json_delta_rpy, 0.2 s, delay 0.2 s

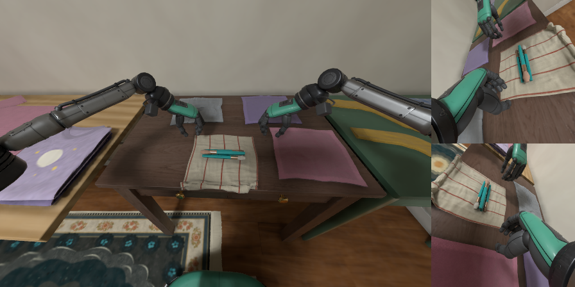R 590 -193 840, 1 0 -100, 33 95 0, 28, tips 15 25 124, 21 68 125, 4 69 125, -12 69 122, -27 72 109. L 588 103 839, 1 0 -100, -30 95 -1, 29, tips 15 -25 125, 21 -69 126, 4 -69 126, -12 -69 122, -28 -71 109. Base. Head 3 32. Camera 182 -19 1195, 70 6 -71, 5 -100 -3

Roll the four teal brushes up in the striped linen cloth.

{"right": {"position": {"x": 9.8, "y": 19.2, "z": -4.0}, "rotation": {"roll": -0.1, "pitch": 0.0, "yaw": 3.2}, "grip": 0.30}, "left": {"position": {"x": 11.2, "y": -5.2, "z": -4.3}, "rotation": {"roll": 0.0, "pitch": 0.0, "yaw": -3.3}}}
